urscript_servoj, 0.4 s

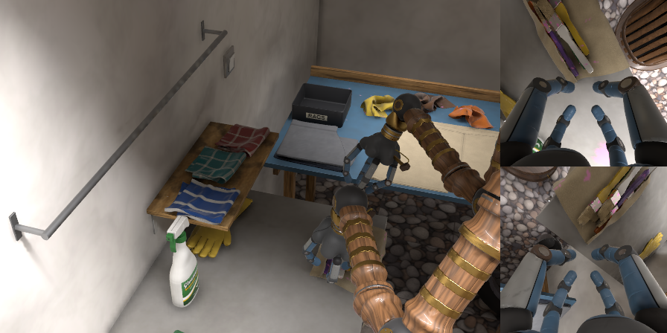R joints -96 21 143 121 14 -101 -47, 458 -350 1018, 36 26 -90, 93 -2 37, 48, tips 0 -33 179, 34 0 179, 0 34 179, -34 0 179. L joints 59 39 -118 117 31 -79 81, 468 11 1011, 15 -23 -96, -97 -22 -10, 54, tips 0 38 179, 37 0 178, 0 -36 178, -37 0 178. Torso joints 666. Base. Camera 279 1205 2206, 27 -76 -59, -95 -32 -1
servoj([-1.6840, 0.3724, 2.4961, 2.1135, 0.2450, -1.7553, -0.8278]) # right
rq_move(192) # right
set_thumb([0.000, -0.033, 0.179]) # right
set_index([0.034, 0.000, 0.179]) # right
set_middle([0.000, 0.034, 0.179]) # right
set_ring([-0.034, 0.000, 0.179]) # right
servoj([1.0344, 0.6806, -2.0577, 2.0343, 0.5357, -1.3830, 1.4052]) # left
rq_move(184) # left
set_thumb([0.000, 0.038, 0.179]) # left
set_index([0.037, 0.000, 0.178]) # left
set_middle([0.000, -0.036, 0.178]) # left
set_ring([-0.037, 0.000, 0.178]) # left
set_torso([0.666])
set_base([0.000, 0.000, 0.0000])

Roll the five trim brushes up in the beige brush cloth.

rq_move(193) # right
set_thumb([0.000, -0.034, 0.179]) # right
set_index([0.035, 0.000, 0.179]) # right
servoj([1.0944, 0.7327, -2.2099, 2.0661, 0.3400, -1.2284, 1.3757]) # left
rq_move(177) # left
set_thumb([0.000, 0.040, 0.179]) # left
set_index([0.040, 0.000, 0.178]) # left
set_middle([0.000, -0.040, 0.178]) # left
set_ring([-0.040, 0.000, 0.178]) # left
